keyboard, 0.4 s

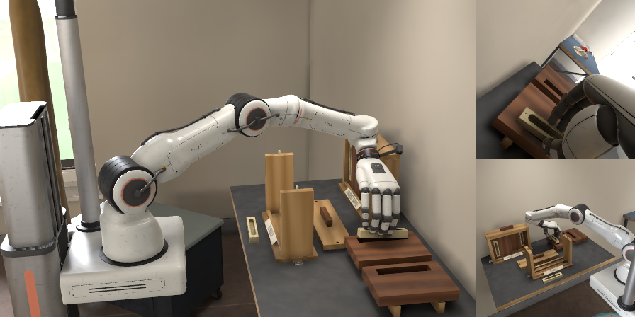R 383 789 1521, -5 98 -20, 17 -19 -97, 21, tips 21 46 176, 30 88 178, 5 88 178, -18 86 173, -39 87 155. Base. Camera 880, -1 35 94, 100 3 0

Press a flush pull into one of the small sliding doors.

> f9 s3 i6 l2 x15
